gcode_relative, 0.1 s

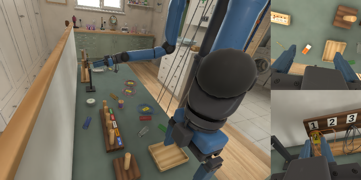R 547 -328 130, 97 -3 -26, -3 -100 -1, 25. L 433 469 188, 0 0 -100, 0 -100 0, 94. Base. Camera 633 591 477, -36 -78 -51, -93 36 11

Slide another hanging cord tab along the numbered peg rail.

T1 G91 G1 X7.8 Y0.2 Z-1.4
